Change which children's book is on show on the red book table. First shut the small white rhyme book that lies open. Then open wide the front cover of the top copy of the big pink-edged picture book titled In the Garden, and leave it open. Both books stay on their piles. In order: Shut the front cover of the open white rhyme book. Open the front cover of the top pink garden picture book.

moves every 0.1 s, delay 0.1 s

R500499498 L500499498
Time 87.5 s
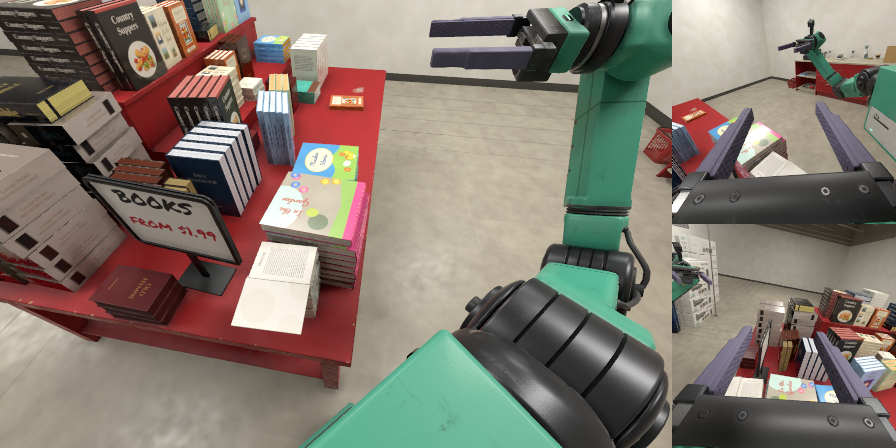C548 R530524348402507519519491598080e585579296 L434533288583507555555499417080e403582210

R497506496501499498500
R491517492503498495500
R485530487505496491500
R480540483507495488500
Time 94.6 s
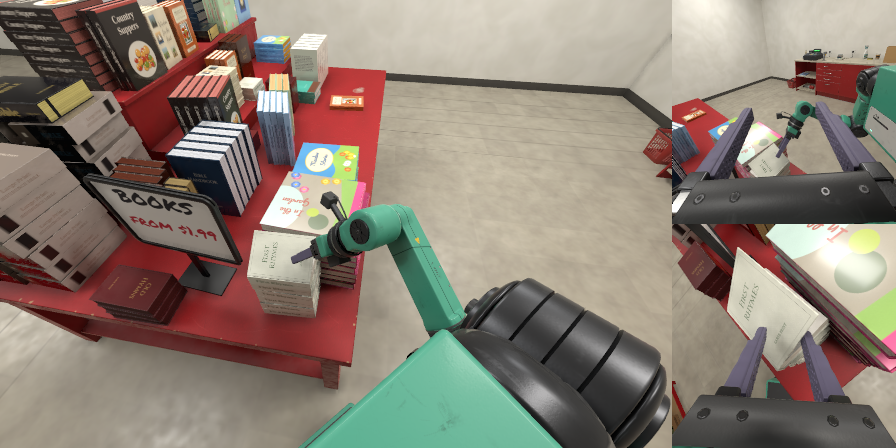C548 R483629339444578528579540546044e554613267 L434533288583507555555499417080e403582211

R510505502495508504500
R510501499
R507500499500501500500
hold
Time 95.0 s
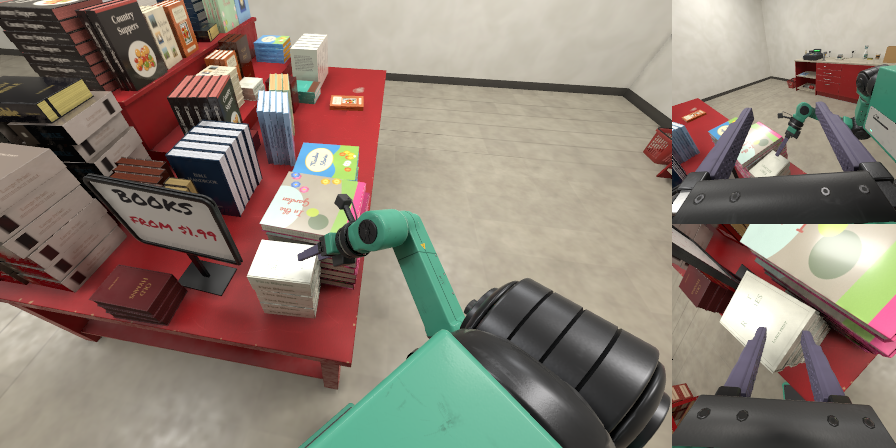C548 R486631340443577529581547535044e554613265 L434533288583507555555499417080e403582211

hold
hold
R500492500500500500503
R499485501502499499507
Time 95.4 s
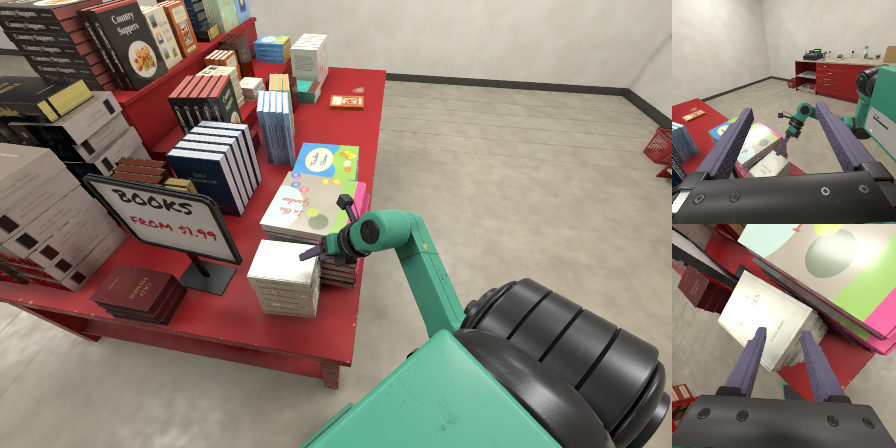C548 R486631340443577529581547535044e554613265 L434533288583507555555499417080e403582211

R495481505506498495500
R490480509511496492504
R485481513513495491500e491499524
R482484514513495490505e490497526
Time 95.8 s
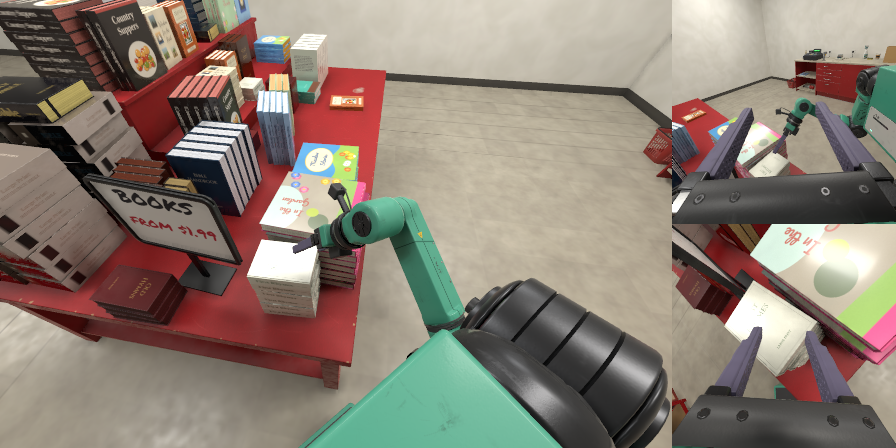C548 R483623344448578536583535543055e552612274 L434533288583507555555499417080e403582211

R480487516513496490500e497493532
R480490516513495490504e503488537
R480492516514495490500e504485539
R480493517514495491516e501483537
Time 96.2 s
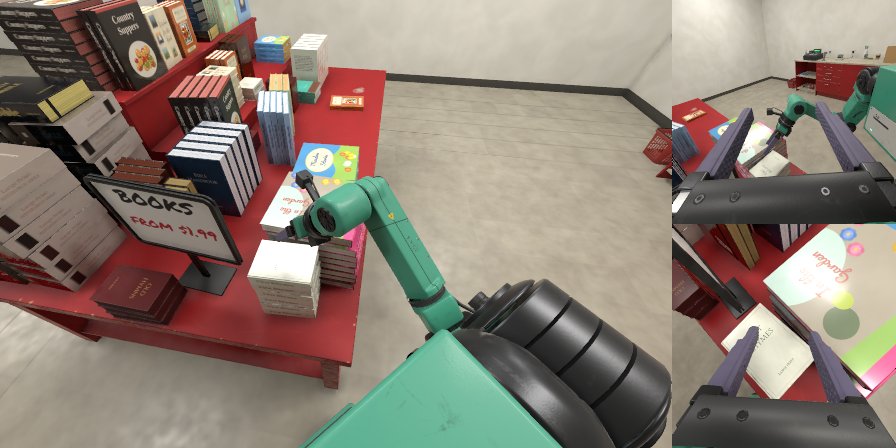C548 R474618351458577547583512554064e552608289 L434533288583507555555499417080e404582210

R479495517513495491500e497482534
R478497518513495491500e492482531
R478498518513495491500e491481529
R478499517513494491500e492473533
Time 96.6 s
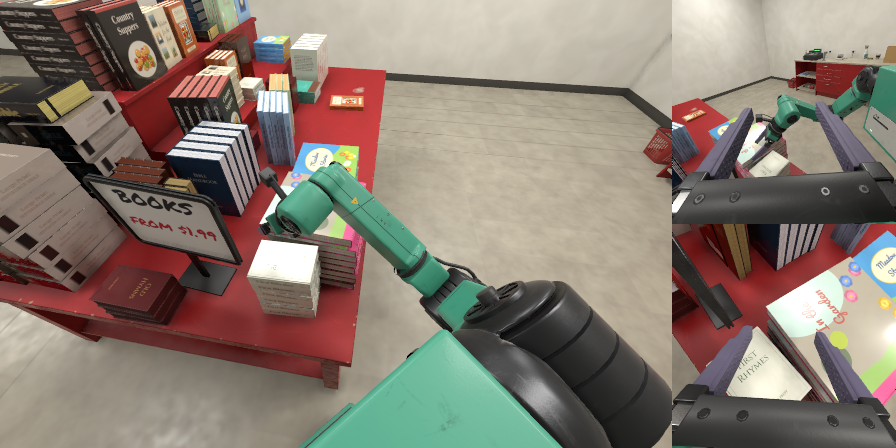C548 R464617359465572560579489560080e549600303 L434533288583507555555499417080e403582210

R479501518513494490500e493464537
R482504519513495491500e491462534
R488505516510496493500e491468525
R493505512507497495500e493477516
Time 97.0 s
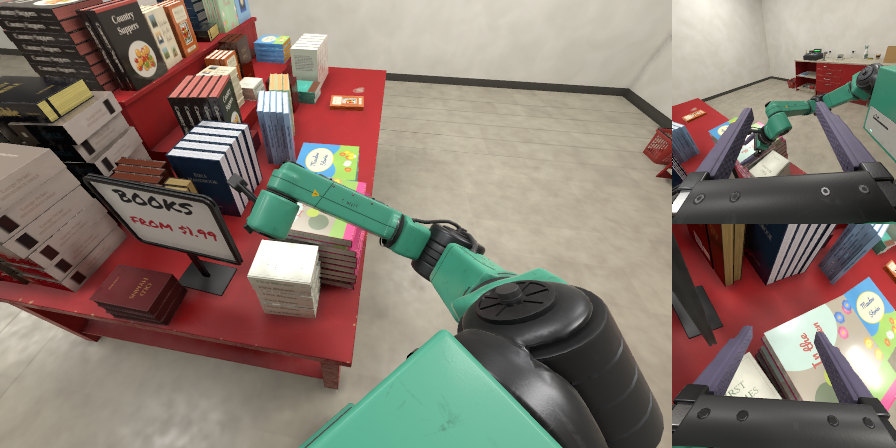C548 R456618367470564571572466561080e545585316 L434533288583507555555499417080e404582210

R497503506e495487508
R500500501501499499500
R501499498
hold
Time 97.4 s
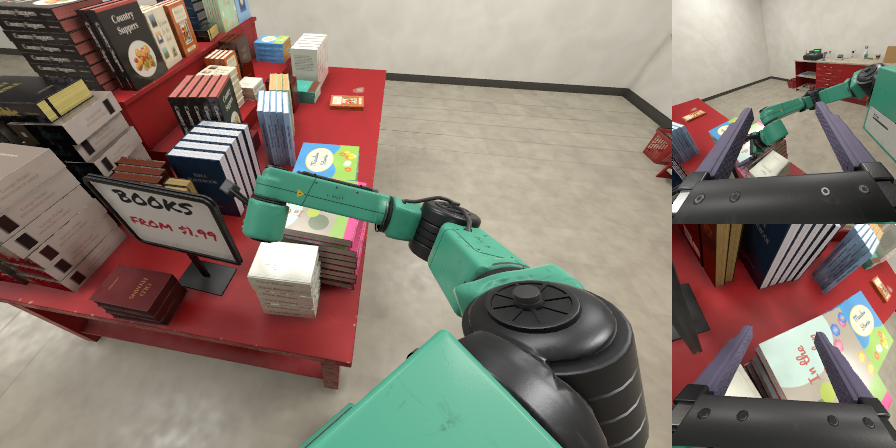C548 R454619369471562573569460560080e544582318 L434533288583507555555499417080e404582210

hold
hold
R501504501
R501509502e500499501
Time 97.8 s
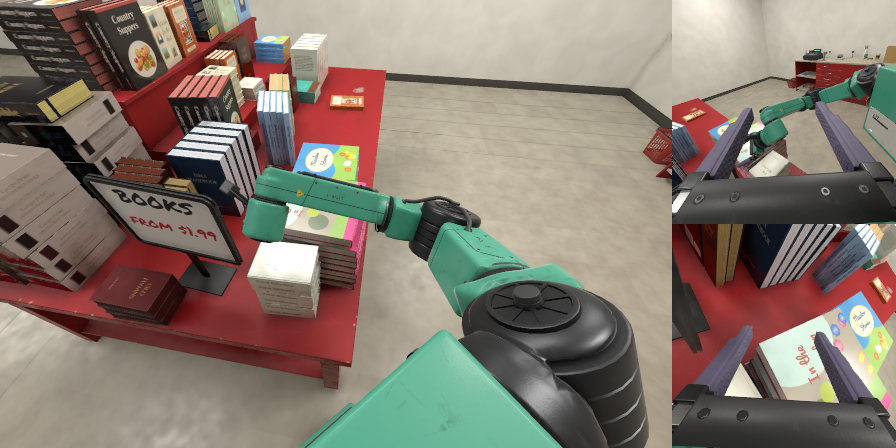C548 R454620370471562573569460561080e544582318 L434533288583507555555499417080e404582210

R502513503500499501500e500497502
R503514504e501497501
R504514504e502499500
R506513504e502499500
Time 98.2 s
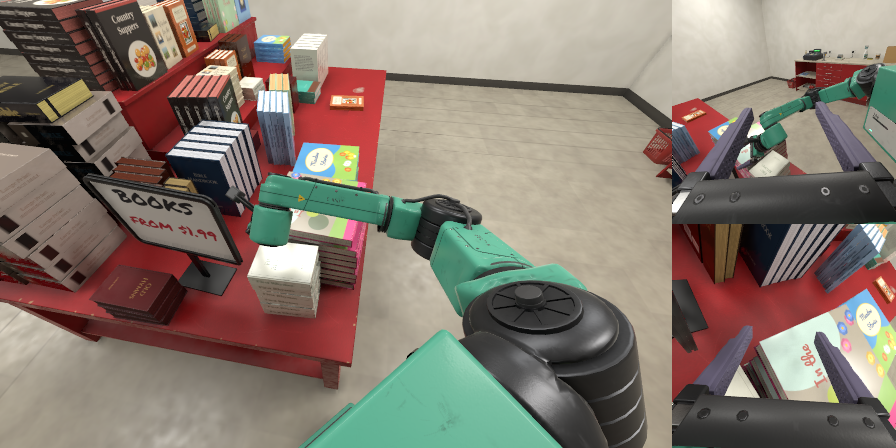C548 R455626371470562573569461561080e545581319 L434533288583507555555499417080e404582210

R506508504
R506502503
R504497501
R502492499
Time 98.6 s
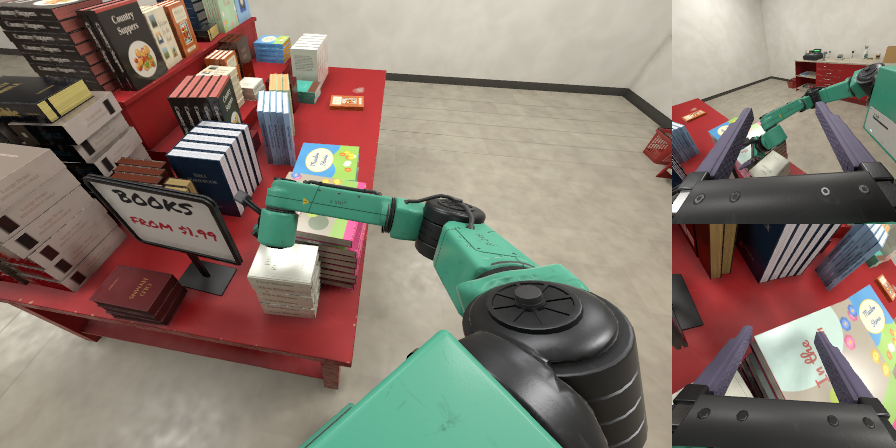C548 R457628373470562573569461561080e547581319 L434533288583507555555499417080e404582210

R502485499
R502480499
R503476500
R505474500
